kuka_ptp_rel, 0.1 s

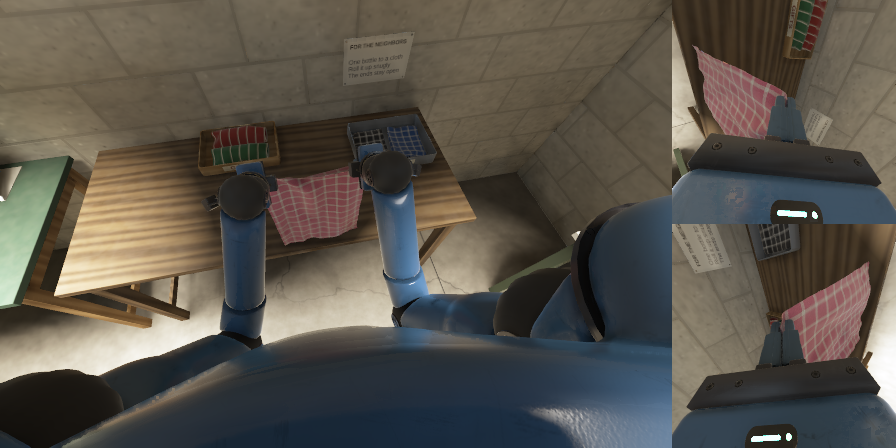R joints -10 7 138 -7 -99 -84, 531 -163 415, 72 1 -70, -70 0 -72, 6. L joints -23 9 134 -17 -99 -76, 529 89 415, 72 0 -69, 69 0 72, 2. Torso joints 845. Base. Camera 93 -14 932, 47 -9 -88, -19 -98 0

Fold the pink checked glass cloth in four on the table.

R: PTP_REL {A1 -0.07, A2 -0.01, A3 0.05, A4 -0.07, A5 -0.03, A6 0.03}
R: GRIP(4.3)
L: PTP_REL {A1 0.03, A2 -0.04, A3 0.08, A4 0.03, A5 -0.01, A6 -0.02}
L: GRIP(3.0)
SET_base({forward -4.0, left -11.9, turn_left 0.00})
